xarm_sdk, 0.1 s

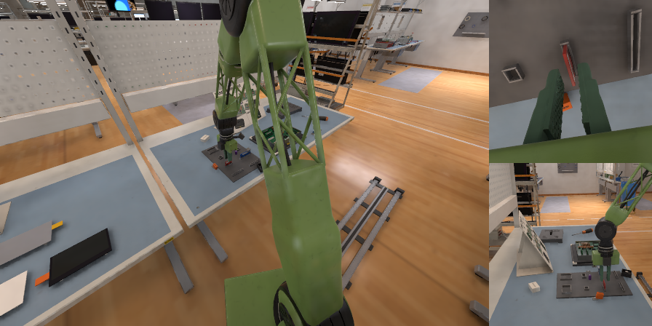R 695 158 47, 0 0 -100, -86 -51 0, 18. Base. Camera 22 181 618, 74 -12 -66, -16 -99 0
arm.set_servo_cartesian([695.3, 157.5, 47.4, 179.9, -0.1, -59.7])
arm.set_gripper_position(147)
base.move(0.0, 0.0, 0.0)

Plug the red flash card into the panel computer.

arm.set_servo_cartesian([696.4, 159.6, 24.5, 179.9, -0.1, -59.6])
base.move(0.0, 0.1, 0.0)
